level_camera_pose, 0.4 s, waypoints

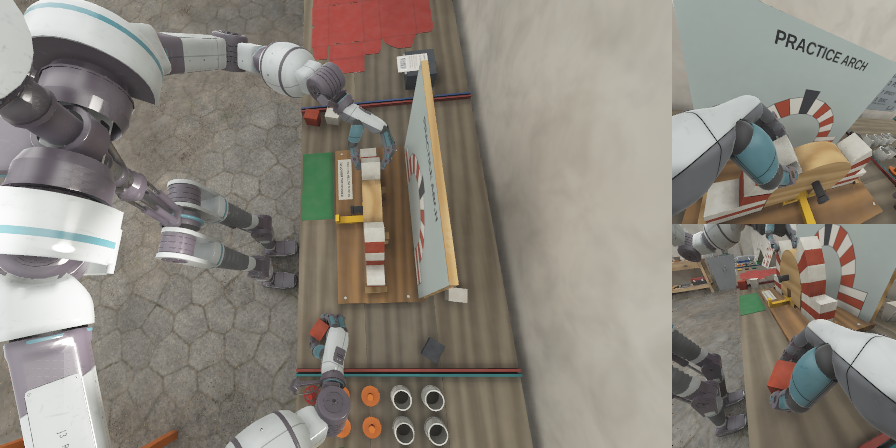R -160 978 -31, -48 82 32, 56 0 83, 51, tips 21 20 154, 30 91 155, 6 91 155. L 12 802 436, 1 67 -74, -100 2 1, 48, tips 22 -21 153, 30 -90 155, 6 -90 155. Base. Camera 1024, -11 95 30, 99 11 0
R460744242452582532556500583051t500500500i500500500m500500500 L503701359501567426400502501048t500500500i500500500m500500500 B500500500

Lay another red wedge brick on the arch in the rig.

R460745242452582532556500583034t501522496i500487497m500493497 L503701359501567426400502501034t500480497i500512498m500508498
